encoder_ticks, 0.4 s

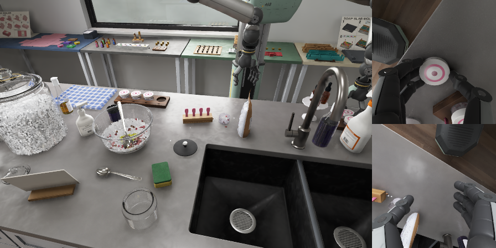R joints 101 52 -119 128 -70 -7 60, 398 -243 1057, 0 0 -100, -22 98 0, 78, tips 0 -50 145, 23 46 147, 0 46 147, -23 47 147. L joints 86 28 -125 71 -54 7 -28, 590 257 928, -1 1 -100, 96 26 0, 55, tips 0 38 145, 23 -29 146, 0 -36 147, -23 -25 146. Torso joints 924. Base. Camera 1388 -690 1597, -78 10 -62, 15 99 -3
3195,2637,698,3499,1255,1969,2731,78,0,-50,145,23,46,147,0,46,147,-23,47,147,3029,2366,625,2861,1429,2133,1732,55,0,38,145,23,-29,146,0,-36,147,-23,-25,146,924,0,0,2048

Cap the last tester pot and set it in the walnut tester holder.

3195,2637,698,3499,1255,1969,2731,78,0,-49,145,23,46,147,0,47,147,-23,46,147,3039,2373,628,2875,1422,2130,1736,38,0,4,134,23,-10,141,0,-17,142,-23,-7,141,924,0,0,2048
